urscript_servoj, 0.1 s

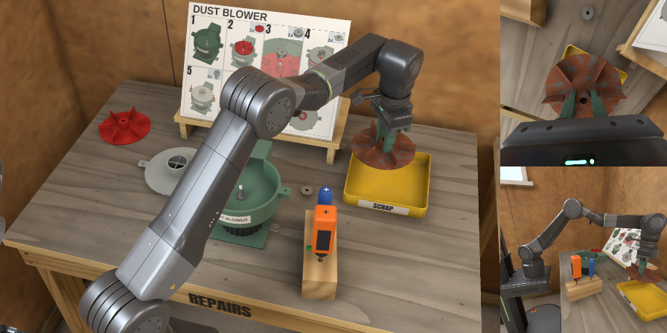R joints 28 59 34 0 88 -149, 646 -389 155, 0 0 -100, 86 52 0, 26. Torso joints 437. Base. Camera -324 -365 997, 68 22 -70, 28 -96 -3
servoj([0.4929, 1.0214, 0.5892, -0.0004, 1.5338, -2.6087])
rq_move(196)
set_torso([0.437])
set_base([0.000, 0.000, 0.0000])

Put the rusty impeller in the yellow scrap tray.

servoj([0.5086, 1.1123, 0.5076, -0.0016, 1.5188, -2.6240])
rq_move(254)
set_base([0.000, 0.000, 0.0005])
